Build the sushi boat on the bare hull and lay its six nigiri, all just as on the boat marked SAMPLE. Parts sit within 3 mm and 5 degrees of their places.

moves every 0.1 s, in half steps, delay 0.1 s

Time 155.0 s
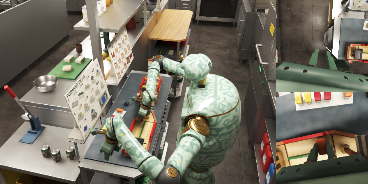C534 R495776568471595508525500597026e531700629 L460727449476597511542500591024e522697396

hold
R500502500501500502500
R501506502
R501508502501502502500
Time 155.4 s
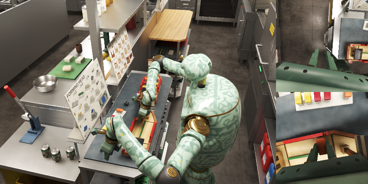C534 R495776568470595508525500597026e531700629 L460727449476597511542500591024e522697396

R501508502
R500510500
R500510500
R503508501
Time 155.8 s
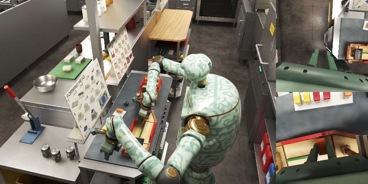C534 R495778568469595509526500597026e530702629 L460727449476597511542500591024e522697396

R503508501
R502508499
R500508500
R500506500
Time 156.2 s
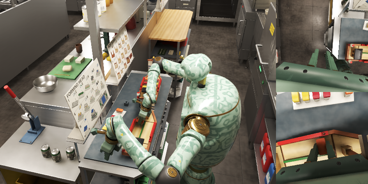C534 R495780568469595509526500597026e530703628 L460727449476597511542500591024e522697396

hold
hold
R502500499500500500521
hold
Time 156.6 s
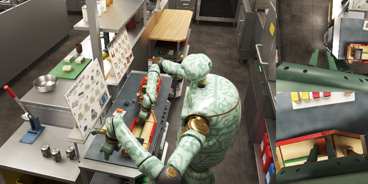C534 R495781568469595509526500597026e530703628 L460727449476597511542500591024e522697396

hold
hold
hold
R506480499
R511458496
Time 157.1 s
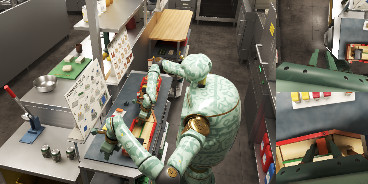C534 R495781568469595509526500597047e530704628 L460727449476597511542500591024e522697396

R501444486501502497500
R479442475501508493500
R442458496499514487500
R413478528498518480500
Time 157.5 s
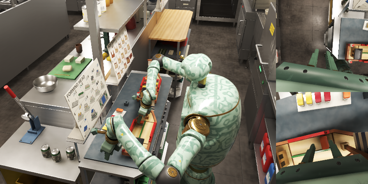C534 R495770565472595509528499596047e529695626 L460727449476597511542500591024e522697396

R408494565497516483500
R421502592498512488500
R434508608498508492500
R444516614498504497500
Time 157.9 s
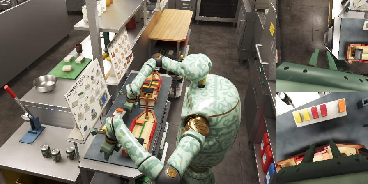C534 R475768580486599510539496592047e530697627 L460727449476597511542500591024e522697396

R452524611
R457532611498500501500
R466540595497498504500
R475546578497496504500
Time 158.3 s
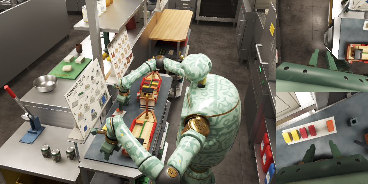C534 R464774603488599508540498592047e534705633 L460727449476597511542500591024e523697396

R484542553497496504500
R491538533
R495524516
hold
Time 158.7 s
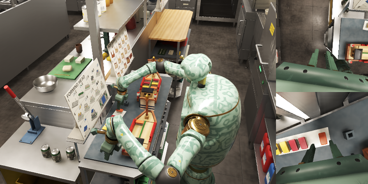C534 R461781613486599506538500592047e535710633 L460727449476597511542500591024e523697396

hold
hold
R497512504
R494526506
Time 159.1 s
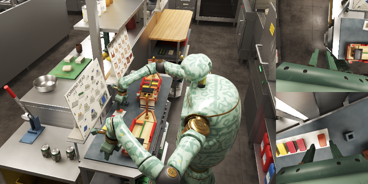C534 R461783613486599506538500592047e535711633 L460727449476597511542500591024e522697396

R493536504500498500500
R494536501
R497530502
R498520501
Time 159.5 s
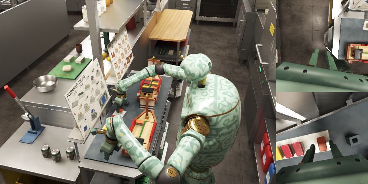C534 R459790614486599506537500593047e533715631 L460727449476597511542500591024e522697396

R500510500
hold
hold
R502500499500500500497
